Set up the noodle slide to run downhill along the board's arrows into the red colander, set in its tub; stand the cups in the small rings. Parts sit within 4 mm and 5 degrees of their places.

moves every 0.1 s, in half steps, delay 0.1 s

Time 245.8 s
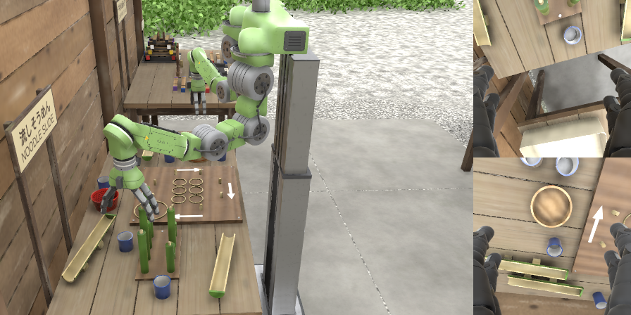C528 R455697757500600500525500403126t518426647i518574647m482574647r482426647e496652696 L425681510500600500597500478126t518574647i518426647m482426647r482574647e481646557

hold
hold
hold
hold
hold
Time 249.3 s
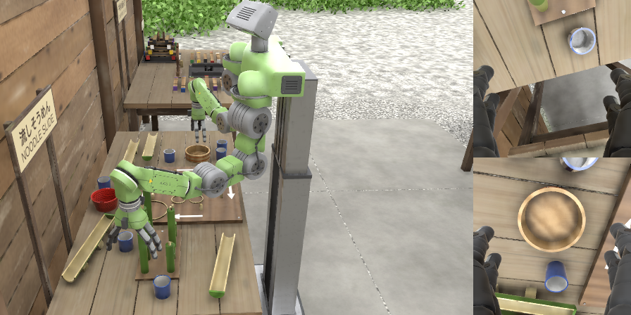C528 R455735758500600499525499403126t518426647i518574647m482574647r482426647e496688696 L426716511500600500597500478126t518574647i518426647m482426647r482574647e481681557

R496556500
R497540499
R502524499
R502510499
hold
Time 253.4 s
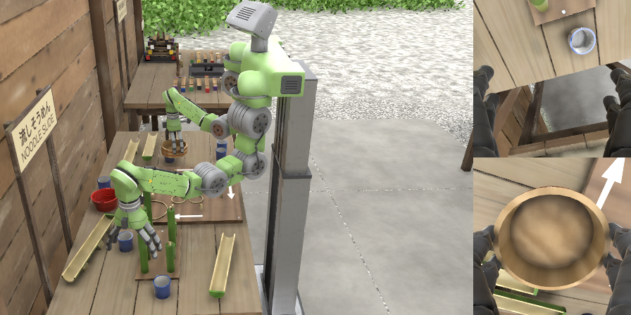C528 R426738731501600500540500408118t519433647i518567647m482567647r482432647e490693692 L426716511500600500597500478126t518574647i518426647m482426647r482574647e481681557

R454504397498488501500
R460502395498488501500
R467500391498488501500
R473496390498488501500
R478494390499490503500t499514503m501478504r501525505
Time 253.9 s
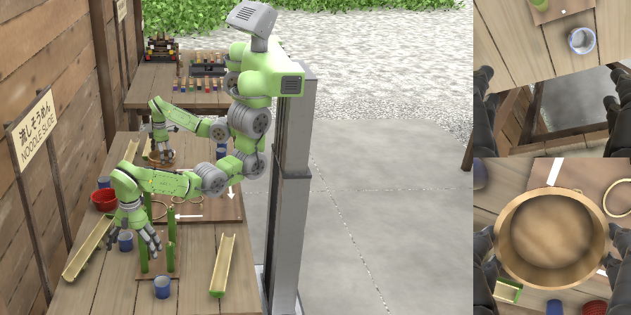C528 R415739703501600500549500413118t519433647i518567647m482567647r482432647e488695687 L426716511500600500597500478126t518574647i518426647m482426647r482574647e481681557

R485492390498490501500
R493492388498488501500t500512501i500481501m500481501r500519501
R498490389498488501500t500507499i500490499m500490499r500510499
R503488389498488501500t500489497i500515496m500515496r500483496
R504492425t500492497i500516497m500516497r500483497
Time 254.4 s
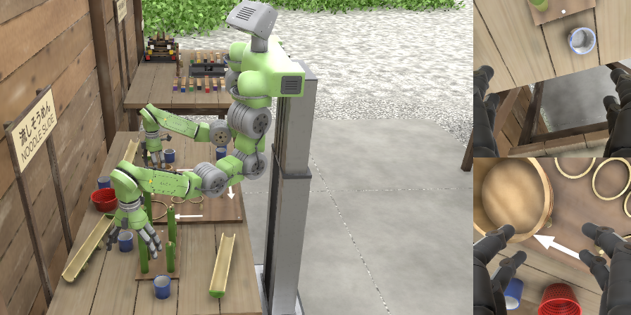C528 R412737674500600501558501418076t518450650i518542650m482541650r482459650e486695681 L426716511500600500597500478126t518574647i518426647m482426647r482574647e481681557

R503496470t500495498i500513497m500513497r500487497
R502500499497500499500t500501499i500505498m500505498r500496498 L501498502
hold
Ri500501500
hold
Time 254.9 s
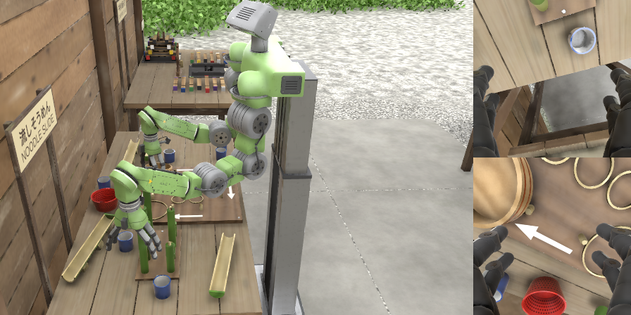C528 R413736668500600500560500420100t518442647i518558646m482558646r482442647e486695679 L426716511500600500597500478126t518574647i518426647m482426647r482574647e481681557

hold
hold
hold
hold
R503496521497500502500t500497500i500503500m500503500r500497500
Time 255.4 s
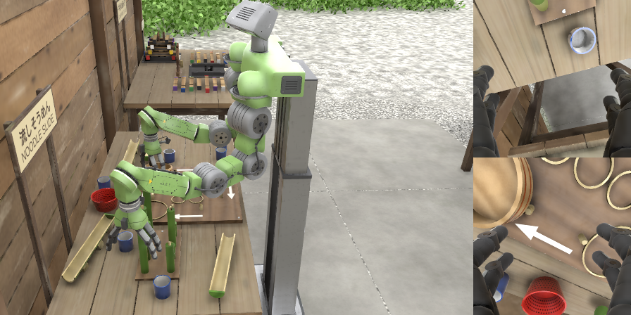C528 R413736668500600500560500420100t518442647i518558647m482558646r482442647e486695679 L426716511500600500597500478126t518574647i518426647m482426647r482574647e481681557

R503492543492500502500t500491500i500508500m500509500r500491500
R504488568488500503500t500488500i500513500m500514500r500486500
R505488581486500504500t500489500i500513500m500512500r500487500
R506494595486500504500t500493500m500507500
R505498597485500502500t500496500
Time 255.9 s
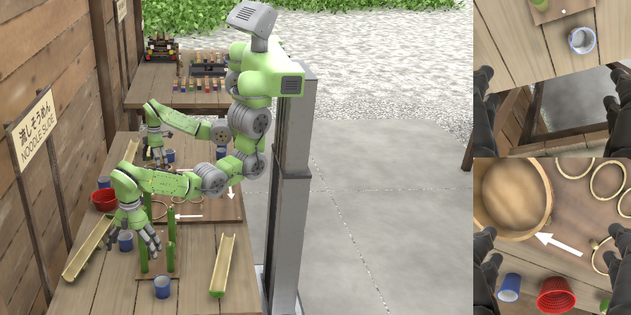C528 R413734681498600491560494420126t518428647i518573647m482573646r482427647e488695682 L426716511500600500597500478126t518574647i518426647m482426647r482574647e481681557

R504502588485500502500
R505502574488500503500
R504504553492500502500
R504502537495500503500
R502500520
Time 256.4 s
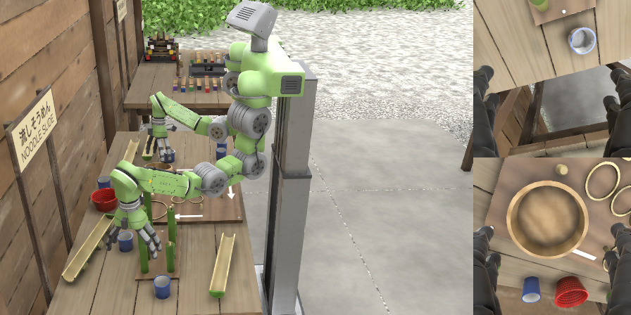C528 R413735700496598479560486421126t518426647i518575647m482574646r482426647e486694688 L425716511500600500597500478126t518574647i518426647m482426647r482574647e481681557

hold
hold
hold
R501524495
R500550488
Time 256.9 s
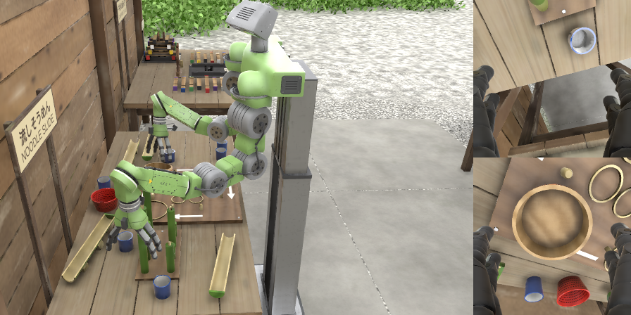C528 R413735701495598479560486421126t518426647i518575647m482574646r482426647e486694689 L426716511500600500597500478126t518574647i518426647m482426647r482574647e481681557

R499562487
R498556489
R499544491
R501532495
R501516497
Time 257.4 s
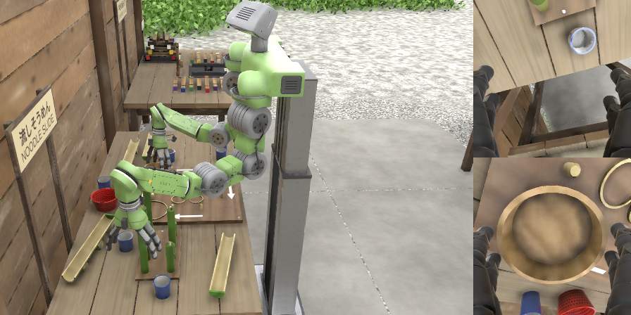C528 R413748698496598479560486421126t518426647i518575647m482574646r482426647e488701688 L425716511500600500597500478126t518574647i518426647m482426647r482574647e481681557

R502504499
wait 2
Rt500506500i500494500m500494500r500506500
Rt500511500i500488500m500488500r500511500
Rt500511500m500488500r500511500
Rt500500501i500499500m500499501r500499500
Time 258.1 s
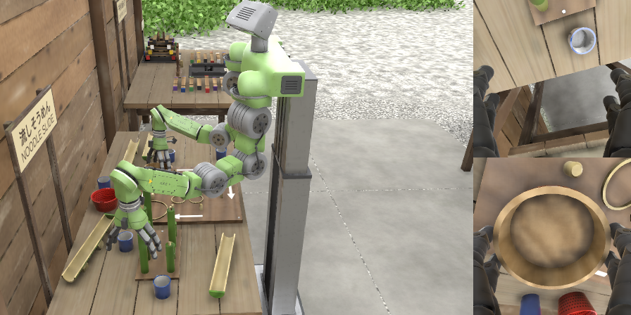C528 R413750698495598479560486421125t518429647i518570647m482570647r482430647e488702687 L426716511500600500597500478126t518574647i518426647m482426647r482574647e481681557

Rt500504502i500492503m500490504r500507503
Rt500510504i500483505m500480505r500517505
Rt500516503i500477504m500475504r500524504
Ri500479504
Rm500477504r500523504
hold
Ri500479504
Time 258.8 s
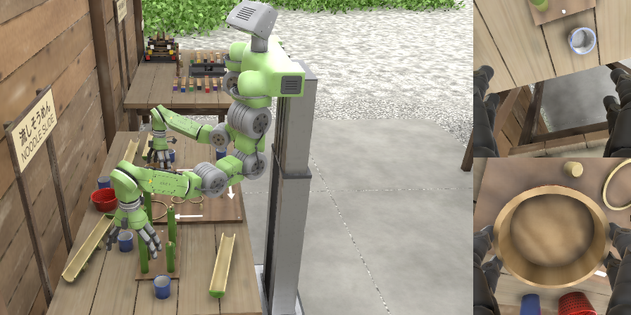C528 R413750698495598479560486421119t519432647i518567647m482568647r482433647e488702687 L425716511500600500597500478126t518574647i518426647m482426647r482574647e481681557

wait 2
R502480499506500499500
R501460497512500497500
R501446486517500497500
R502446468519498496500
R501454443519496496500
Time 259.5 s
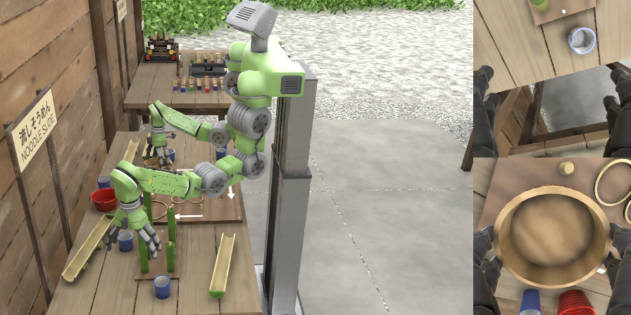C528 R413743696497599488560492420119t519432647i518567648m482568647r482433647e488699686 L425716511500600500597500478126t518574647i518426647m482426647r482574647e481681557

R501468420516494495500
R501482406512494497500
R504492402508494498500
R504498402503496498500
R505500404500496500500
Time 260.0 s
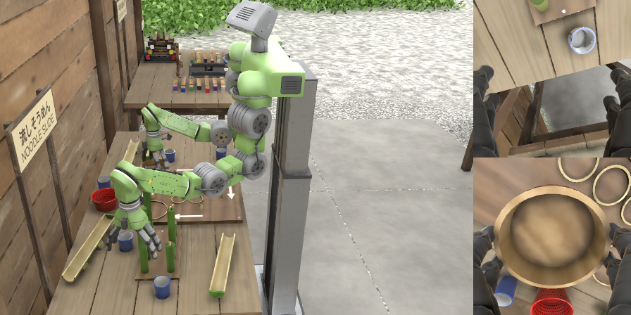C528 R413737675500600500563500423119t519432647i518567648m482568647r482433647e487696681 L425716511500600500597500478126t518574647i518426647m482426647r482574647e481681557

R507502403498494501500
R507502403498494501500
R506500401497494499500e483498475
R506500401e481496472
R507504403497494499500
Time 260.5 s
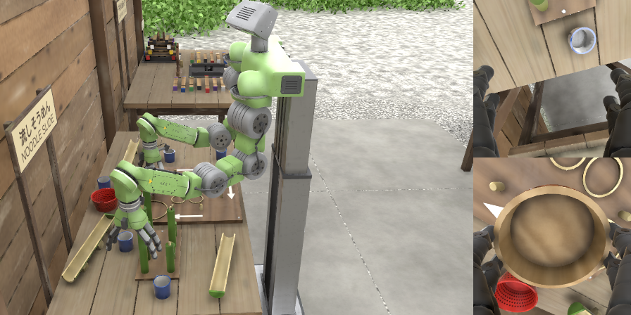C528 R414737649500600501567500426119t519432647i518567648m482568647r482433647e484697675 L426716511500600500597500478126t518574647i518426647m482426647r482574647e481681557

R506510410
R506516424498496501500
R504524441498496501500
R504524460498496501500
R503518475
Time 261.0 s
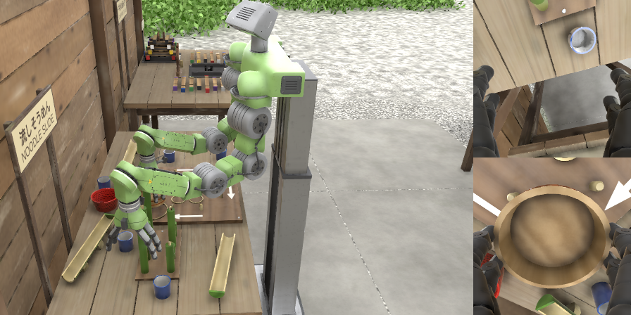C528 R415742629500600501570500428119t519432647i518567648m482568647r482433647e480698667 L425716511500600500597500478126t518574647i518426647m482426647r482574647e481681557

R503510489
hold
hold
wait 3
R502498503
R500498504
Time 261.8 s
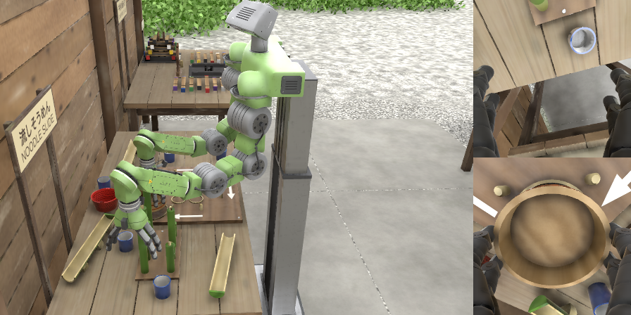C528 R416744627500600500570500429119t519432647i518567648m482568647r482433647e479700666 L426716511500600500597500478126t518574647i518426647m482426647r482574647e481681557

hold
hold
hold
R501516502
R500534500
R500542500
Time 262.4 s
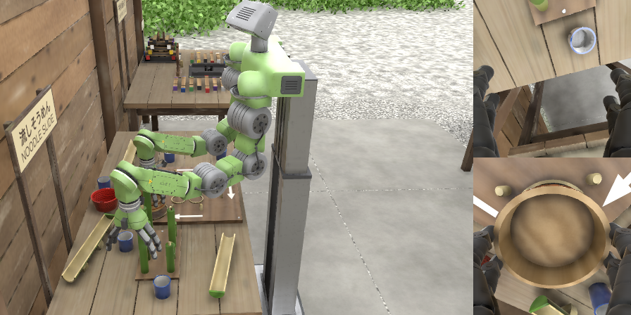C528 R415745627500600500570500429119t519432647i518567648m482568647r482433647e480700666 L426716511500600500597500478126t518574647i518426647m482426647r482574647e481681557

R501534502t499514504i501478504m501477504r501521504
R502526503
R501516502
hold
hold
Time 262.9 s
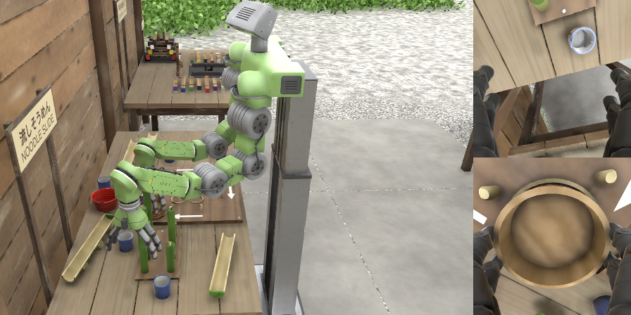C528 R415753627500600500570500429120t519431648i518567648m482568647r482433648e480704667 L425716511500600500597500478126t518574647i518426647m482426647r482574647e481681557

hold
R502502503t499511502i501484503m501483503r501516503
Rt500504501i500495502m500494502r500505502
Rt500499500i500501500m500501500r500499500
Rt500499500i500501500m500501500r500499500
Rt500498500i500501500m500501500r500499500
Rt500498501i500502501m500502501r500498501
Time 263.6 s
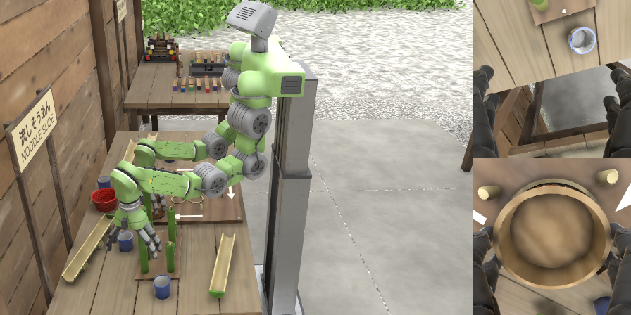C528 R415754627500600500570500429124t519429647i518569647m482570647r482431647e480704667 L426716511500600500597500478126t518574647i518426647m482426647r482574647e481681557

Rt500498501i500502501m500502501r500498501
Rt500499500
hold
Rm500501500
Ri500501499r500499499
Ri500502499r500498499
hold
R503494501t500499499i500502499m500500499
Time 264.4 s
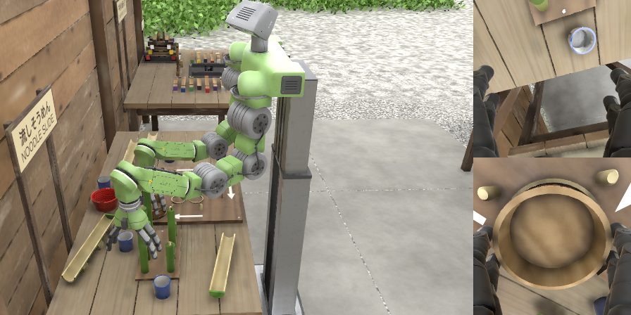C528 R415754627500600500570500429126t519427647i518573647m482574647r482427647e480704667 L426716511500600500597500478126t518574647i518426647m482426647r482574647e481681557

R501474502
R497450502
R481440507m500501500
R462444514
R435448520
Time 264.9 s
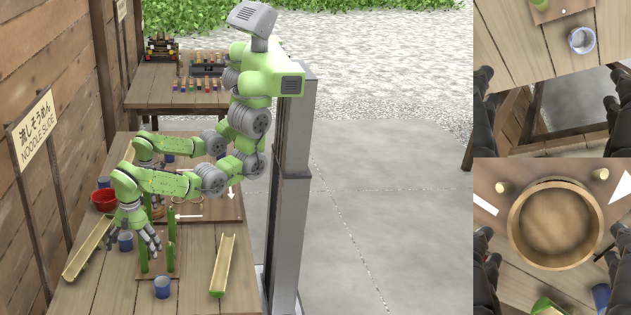C528 R414746627500600500570500429126t519426646i518574647m482574646r482427647e478701666 L426716511500600500597500478126t518574647i518426647m482426647r482574647e481681557

R415450526
R399454530
R396462532
R394470534
R396478532
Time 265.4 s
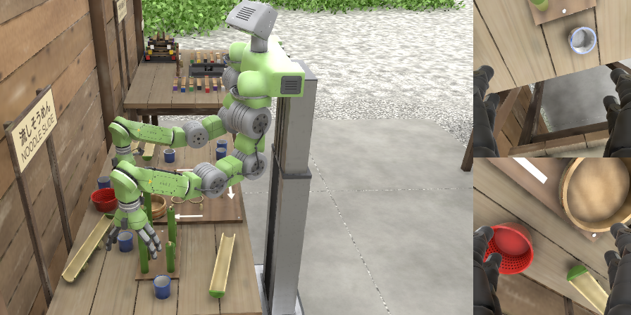C528 R389734634501600500570500429126t519426646i518574647m482574647r482427647e461690663 L425716511500600500597500478126t518574647i518426647m482426647r482574647e481681557

R403488528
R415496526
R434510521
R454522516
R476534507
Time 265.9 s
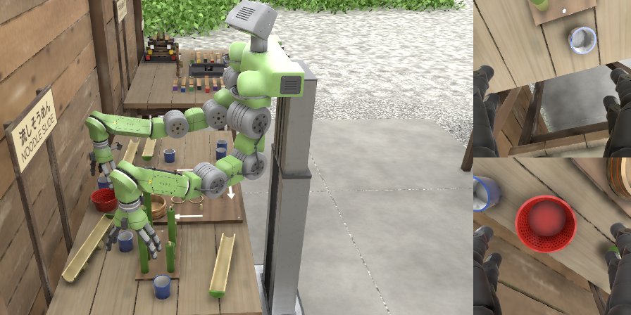C528 R367733640501600500570499429126t519426646i518574647m482574647r482427647e441678662 L425716511500600500597500478126t518574647i518426647m482426647r482574647e481681557

R490536503
R501526502
hold
hold
hold
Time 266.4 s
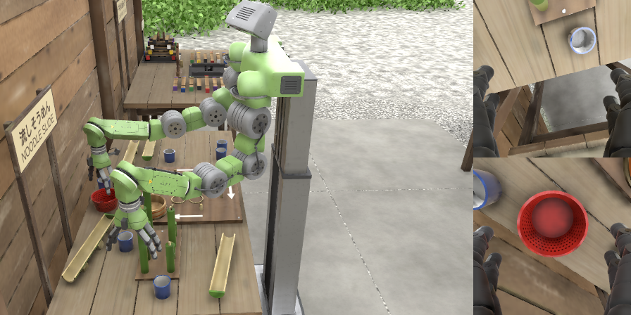C528 R364739640500600500570500429126t519426646i518574647m482574647r482427647e439678662 L426716511500600500597500478126t518574647i518426647m482426647r482574647e481681557

R503526501t500502500i500498500m500498500r500501499
R503552501500498500500t500505502i500494502m500494502r500505502
R505562501t500502500i500499500m500499500r500501500
R504554502
R504546502
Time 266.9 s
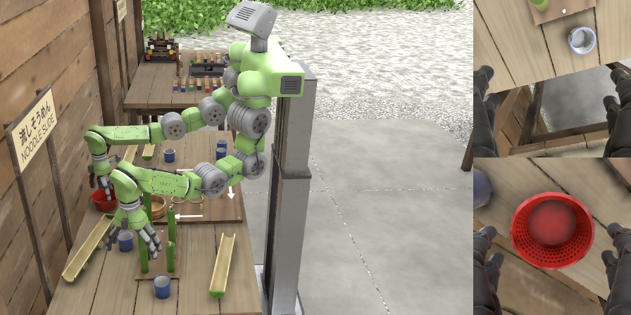C528 R365749640500600500571500429126t519429647i518571647m482571648r482429648e439681662 L425716511500600500597500478126t518574647i518426647m482426647r482574647e481681557

R501532502r500499499
R504516502
R504504502
hold
hold
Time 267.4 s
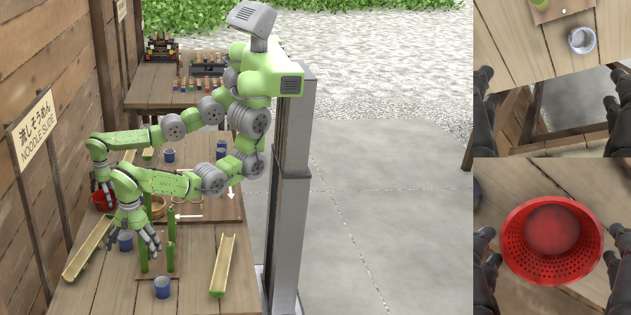C528 R365755640500600500571500429126t519428646i518572647m482572647r482428647e438682662 L426716511500600500597500478126t518574647i518426647m482426647r482574647e481681557

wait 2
Rt500506500i500495500m500495500r500506500
Rt500512500i500489500m500489500r500511500
Rt500512500i500489500m500489500r500512500
Rt500508500i500489500m500490500r500511500
Rt500505500i500489500m500490500r500511500
Rt500494500i500501500m500500499r500501500
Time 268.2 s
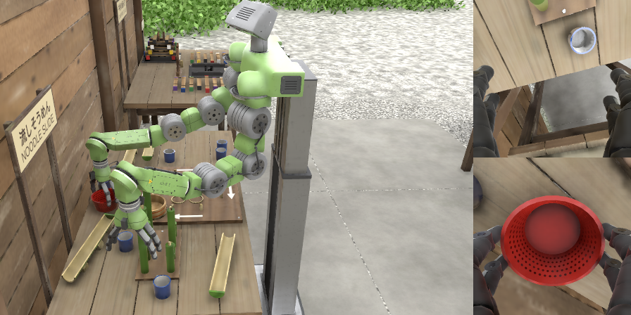C528 R365755640500600500571500429103t519441646i518559647m482561647r482441647e438682662 L425716511500600500597500478126t518574647i518426647m482426647r482574647e481681557

Rt500498501i500496501m500495501r500505501
Rt500504502i500490502m500490502r500511502
Rt500508502i500485501m500485502r500516501
hold
Ri500487501r500516501
hold
Rr500515501
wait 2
R504474502
R510450501
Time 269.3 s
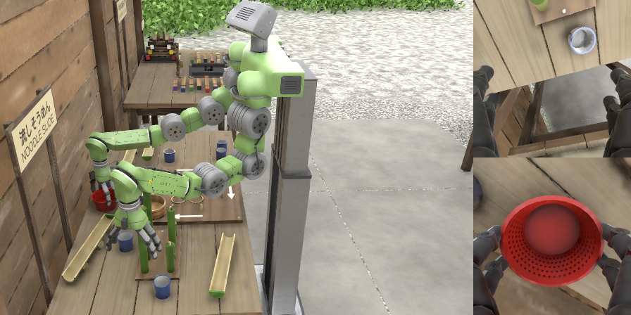C528 R365755640500600500571500429103t519439648i518557647m482559647r482442647e438682662 L425716511500600500597500478126t518574647i518426647m482426647r482574647e481681557

R529436494
R553438487
R575438481
R592442477
R602450476
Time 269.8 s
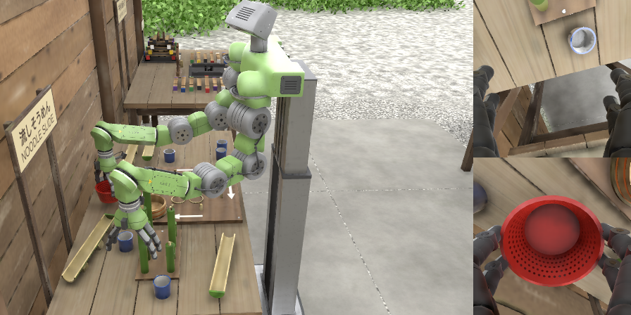C528 R374740638499600500571501429103t519439648i518557647m482559647r482442647e447686663 L425716511500600500597500478126t518574647i518426647m482426647r482574647e481681557

R607458473
R609468472
R607476473
R599488475
R589498477
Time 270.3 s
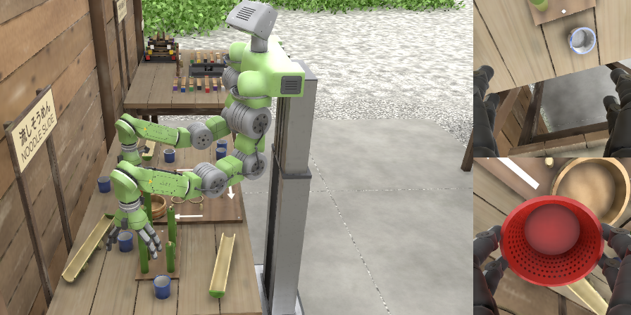C528 R400730631499600500570501429103t519439648i518557647m482559647r482442647e467691663 L426716511500600500597500478126t518574647i518426647m482426647r482574647e481681557

R570512484
R549522489
R527534495
R512538497
R504526500
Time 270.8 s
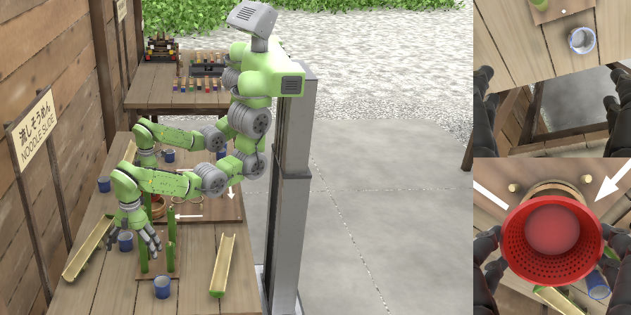C528 R415734627500600500570500429103t519439648i518557647m482559647r482442647e478696665 L426716511500600500597500478126t518574647i518426647m482426647r482574647e481681557

hold
hold
hold
hold
R502514503
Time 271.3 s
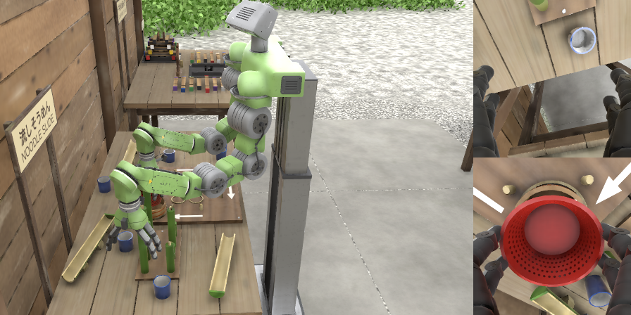C528 R416737627500600500571500429103t519439648i518557647m482559647r482442647e478698665 L426716511500600500597500478126t518574647i518426647m482426647r482574647e481681557

R501528506
R501536506
R502536503
R501534502
R501528502
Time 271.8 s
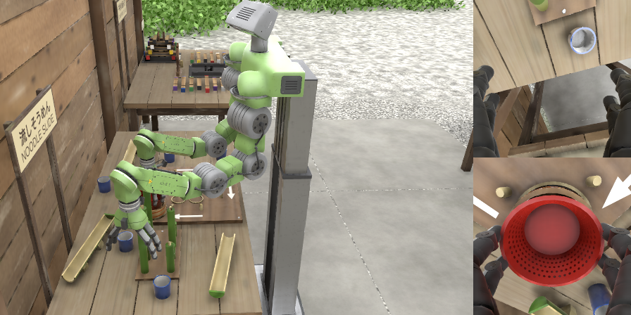C528 R416745627500600500571500429103t519439648i518557647m482559647r482442647e479702666 L425716511500600500597500478126t518574647i518426647m482426647r482574647e481681557

R501520502
R503512501
hold
hold
hold
Rt500503501i500494501m500494501r500508501
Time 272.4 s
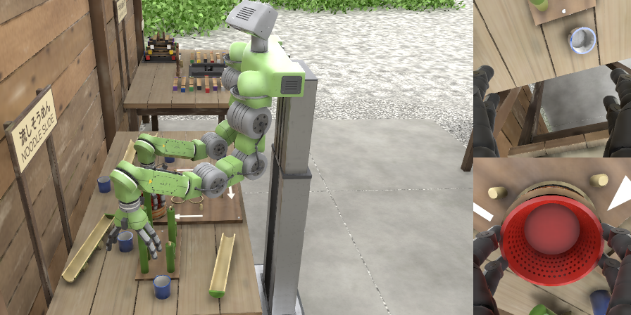C528 R416749627500600500571500429105t519438648i518559647m482560647r482440647e480704666 L426716511500600500597500478126t518574647i518426647m482426647r482574647e481681557

Rt500499500i500500501m500500501r500500501
Ri500501500m500501500r500499500
Rt500499500i500501500m500501500r500499500
Rt500498500i500502500m500502500r500498500
Rt500497500i500502500m500503500r500497500
Rt500494500i500508500m500507500r500492500
Rt500496500
Rt500498500
Rt500500499i500502499
R501490502
